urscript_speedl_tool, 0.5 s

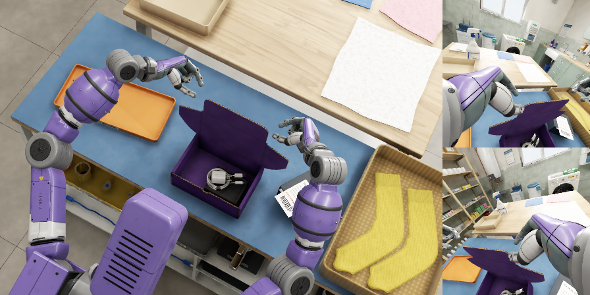R 261 1449 796, -68 64 36, 47 0 88, 11, tips 15 28 124, 16 63 125, 6 44 74, -10 40 66. L 34 1448 918, 67 64 -37, -48 0 -88, 12, tips 15 -27 125, 16 -66 125, 6 -44 75, -10 -40 66. Base. Camera 2560, 6 89 45, 100 -7 0

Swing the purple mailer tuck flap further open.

speedl(in_tool([0.000, -0.003, 0.048, 0.00, 0.00, 0.00]), a=5) # right
rq_move(230) # right
set_thumb([0.000, 0.007, -0.001]) # right
set_index([0.000, -0.004, 0.000]) # right
set_middle([0.000, 0.000, 0.000]) # right
set_ring([0.000, -0.002, 0.000]) # right
speedl(in_tool([0.001, 0.005, 0.049, 0.00, 0.00, 0.00]), a=5) # left
rq_move(250) # left
set_thumb([0.000, -0.012, -0.002]) # left
set_index([0.001, 0.010, -0.002]) # left
set_middle([0.000, 0.000, -0.004]) # left
set_ring([0.000, 0.000, -0.004]) # left
set_base([0.000, 0.000, 0.000])
